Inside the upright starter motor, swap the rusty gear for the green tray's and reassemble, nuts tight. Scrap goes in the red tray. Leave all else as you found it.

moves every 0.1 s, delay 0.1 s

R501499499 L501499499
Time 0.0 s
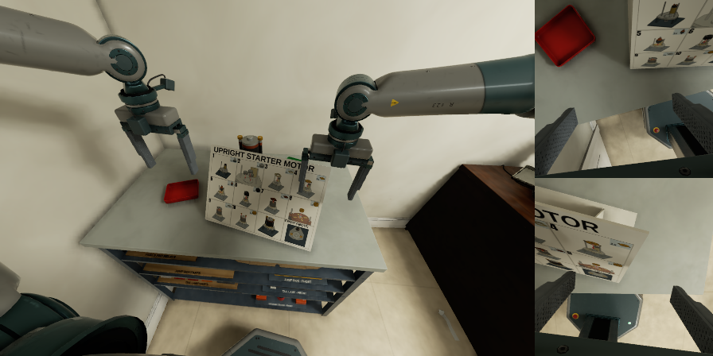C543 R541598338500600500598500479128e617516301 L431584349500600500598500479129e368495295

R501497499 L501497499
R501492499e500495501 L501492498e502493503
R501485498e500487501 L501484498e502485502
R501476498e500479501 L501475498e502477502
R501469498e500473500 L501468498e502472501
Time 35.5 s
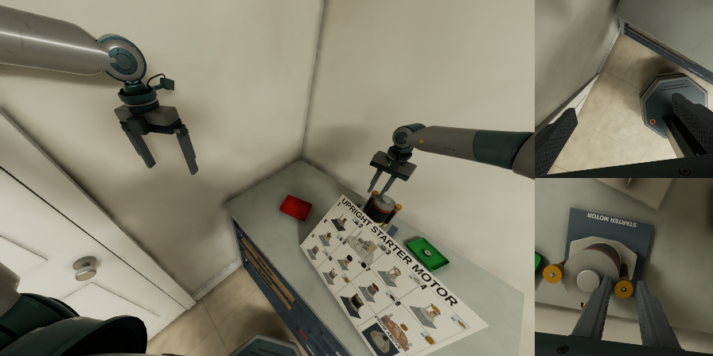C543 R611639375500600500439500579032e633545296 L431583349500600500598500479129e368495295

R500499498500578500500e494491504
R501499498500578500500
R500499499500578500500
R500499499500575500500
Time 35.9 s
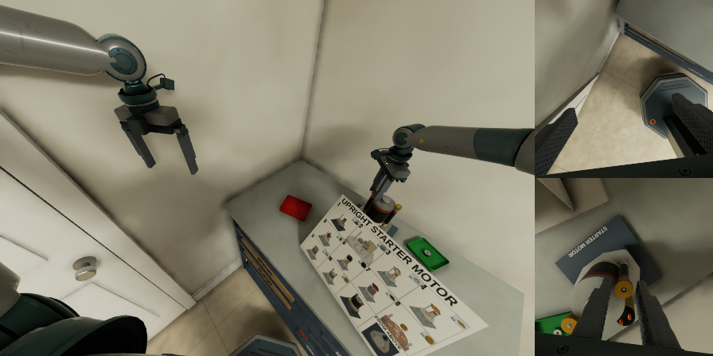C543 R611639375500600500517500599032e632542297 L431583349500600500598500479129e368495295

R500499499500555500500
R500499499500529500468
R500499498500491500500
R500499498500459500500
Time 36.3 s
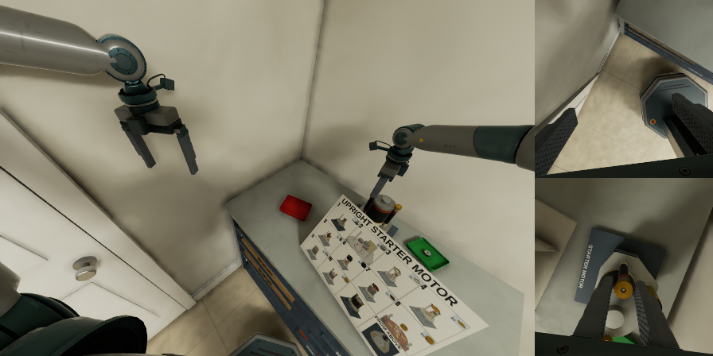C543 R611639375500600500566500575023e631540297 L431583349500600500598500479129e368495295

R501499499500437500500
R501499499500427500500
R501499499500424500500
R501499499500422500500e499508502
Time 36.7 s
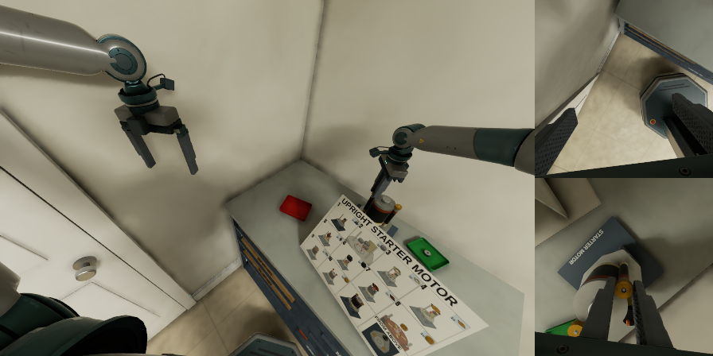C543 R611639375500600500510500599023e632542297 L431583349500600500598500479129e368495295

R501499499500422500500
R501499499501422500500
R501499499501422500500
R501499499501422500500
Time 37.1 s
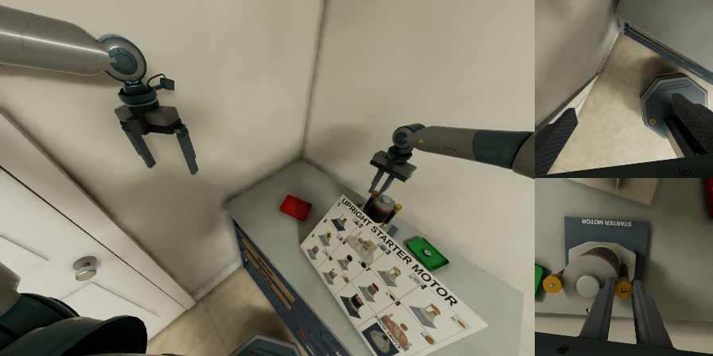C543 R611639375500600500434500575023e633544296 L431583349500600500598500479129e368495295

R501499499501422500500
R501499499501422500500
R500499499501422500500e499505502
R500499499501422500500
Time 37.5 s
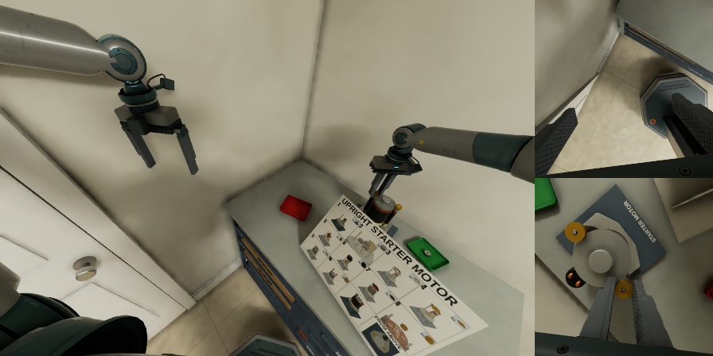C543 R611639375500600500400500501023e634547296 L431583349500600500598500479129e368495295

R500499499501422500500
R500499499500422500500
R500499499500422500500
R500499499500421500500
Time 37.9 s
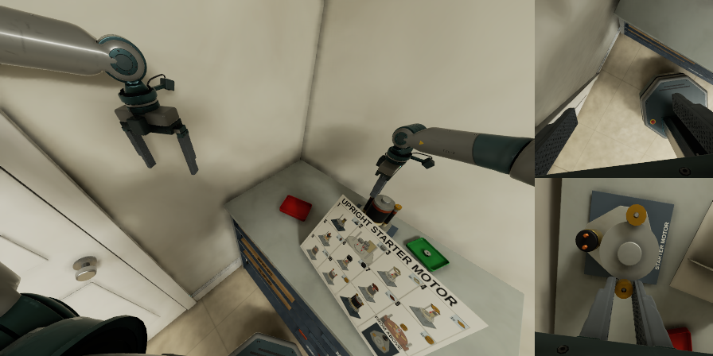C543 R611639375500600500432500427023e634548295 L431584349500600500598500479129e368495295

R500499499500421500500
R500499499500422500500e499505500
R500499499500422500500
R500499499500422500500
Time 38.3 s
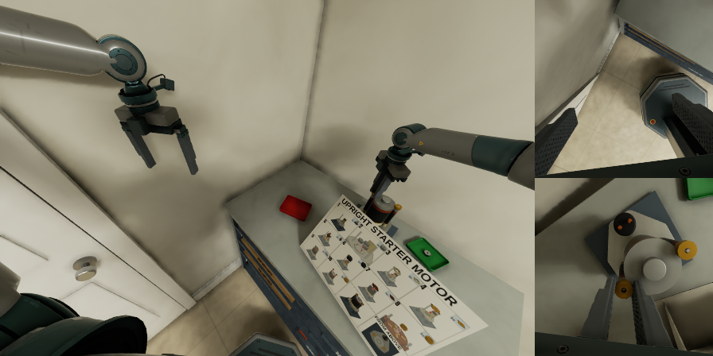C543 R611639375500600500509500400023e635550295 L431584349500600500598500479129e368495295

R500499499500422500500
R500499499500422500500e499504500
R500499499500422500500
R500499499500425500500
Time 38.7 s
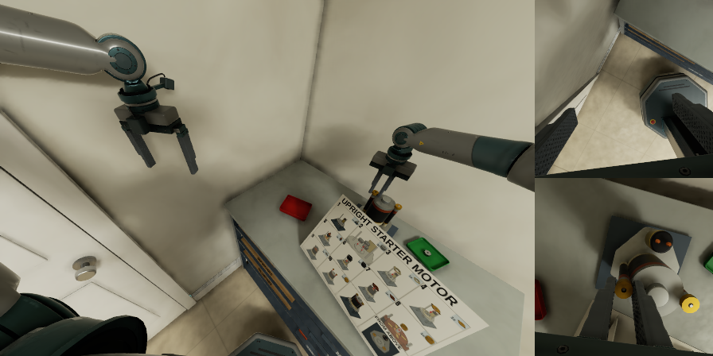C543 R611639375500600500579500439023e635551295 L431583349500600500598500479129e368495295

R500499499500445500500
R500499499500467500500
hold
hold
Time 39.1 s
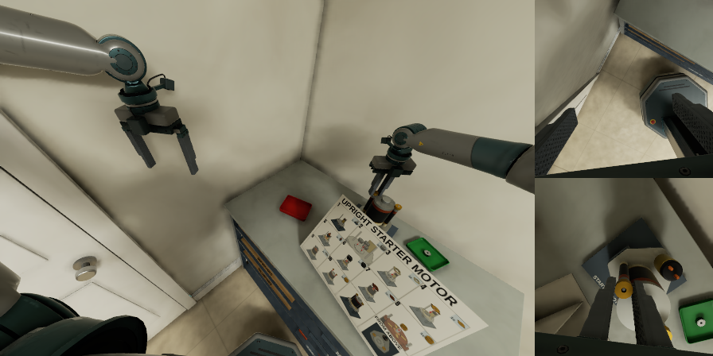C543 R611639375500600500600500492023e635552295 L431584349500600500598500479129e368495295

hold
hold
R500499499500523500510
R500499499500547500500e497498502
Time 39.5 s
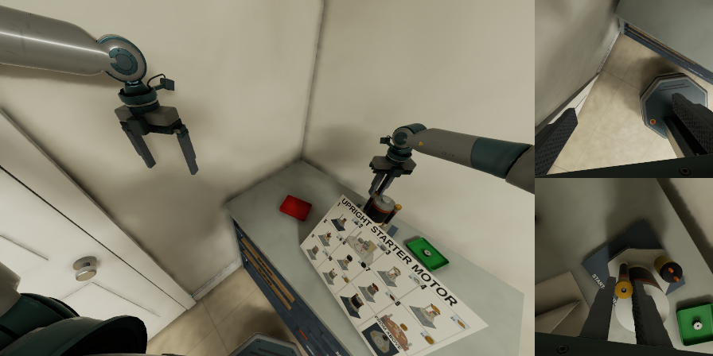C543 R611639375500600500600500494023e635552295 L431584349500600500598500479129e368495295

R500499498500566500500
R501499498500574500500
R500498498500577500500
R500499498500578500500e497497502
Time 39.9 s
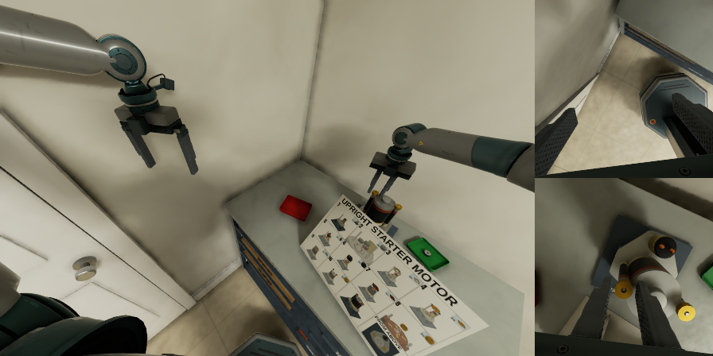C543 R611639375500600500575500434033e635551295 L431583349500600500598500479129e368495295

R500499499500578500500
R500499499500578500500
R500499499500578500500e496495503
R500499499501578500500
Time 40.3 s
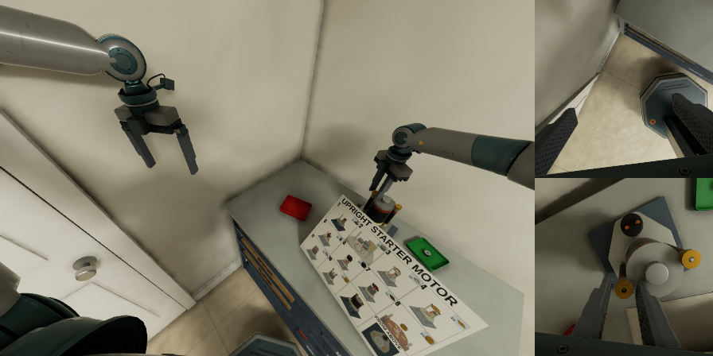C543 R611639375500600499502499400033e634550295 L431583349500600500598500479129e368495295

R500499498501578500500
R500499498501578500500
R500499498500578500500
R500499499500578500500e495495504
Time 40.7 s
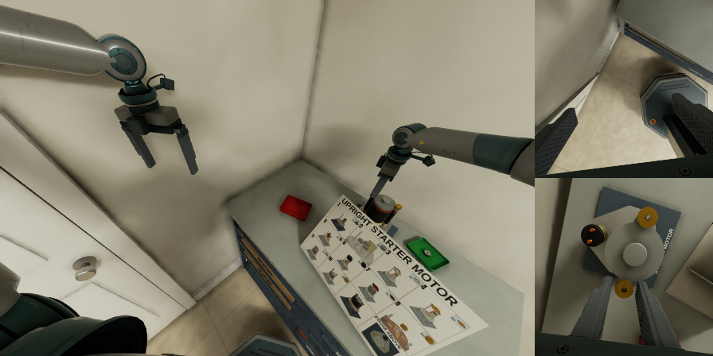C543 R611639375500600500427500431033e634549295 L431583349500600500598500479129e368495295

R500499499500578500500
R500499499500578500500
R500499499500578500500
R500499499500578500500e494494505
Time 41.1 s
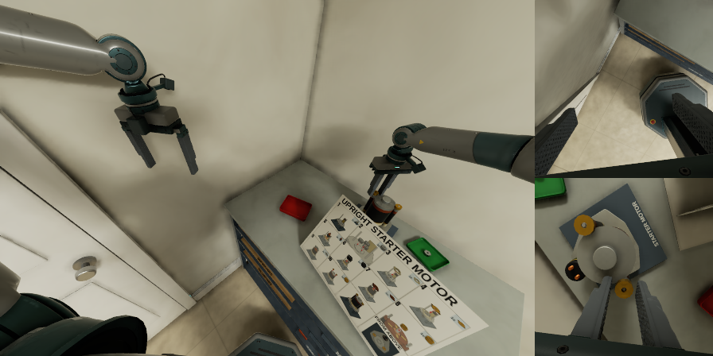C543 R611639375500600500400500508033e634547296 L431583349500600500598500479129e368495295

R500499499500578500500
R500499498500578500500
R500499498500578500500
R501499498500578500500
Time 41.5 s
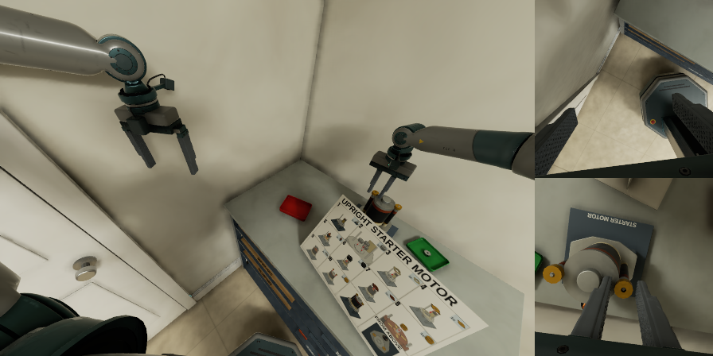C543 R611639375500600500439500579033e633545296 L431584349500600500598500479129e368495295

R500498499500578500500
R500499498500578500500e494493505
R500499499500578500500
R500499499500575500500
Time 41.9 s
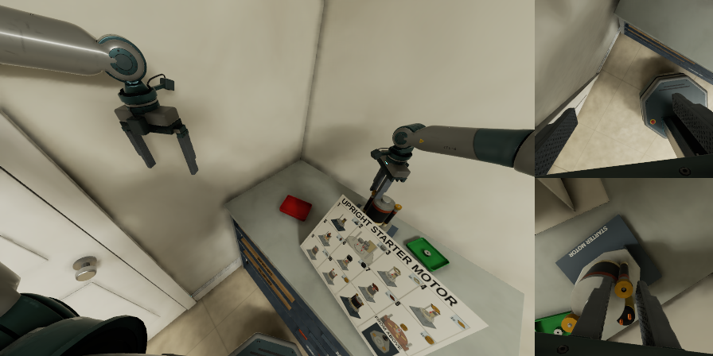C543 R611639375500600500517500599033e632543296 L431584349500600500598500479129e368495295

R500499499500555500500
R500499498500529500467
R500499498500491500500
R501498499500459500500
